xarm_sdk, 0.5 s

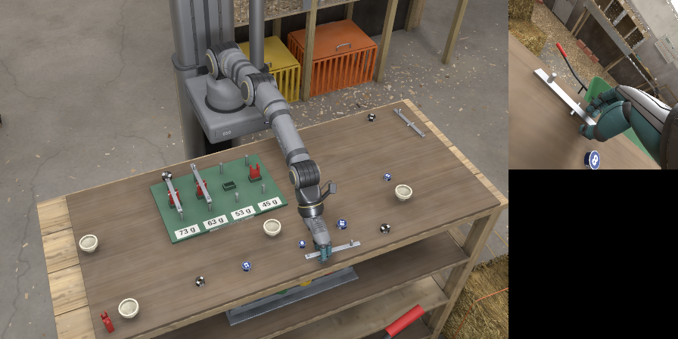R 733 13 24, 0 0 -100, 100 -8 0, 24, tips 13 21 104, 20 57 106, 5 57 105. Base. Camera 1423 -440 1160, -65 26 -72, 37 93 -1
arm.set_servo_cartesian([732.9, 13.3, 24.3, 179.8, -0.2, 85.2])
arm.set_gripper_position(251)
arm.move_thumb(12.5, 20.9, 104.4)
arm.move_index(19.9, 57.2, 105.5)
arm.move_middle(5.3, 57.4, 105.4)
base.move(0.0, 0.0, 0.0)

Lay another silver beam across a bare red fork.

arm.set_servo_cartesian([732.8, 13.1, 22.7, 179.9, -0.2, 85.2])
arm.set_gripper_position(67)
arm.move_thumb(12.6, 29.1, 104.4)
arm.move_index(20.3, 46.4, 105.2)
arm.move_middle(5.3, 46.9, 105.5)
base.move(0.0, -0.1, 0.0)
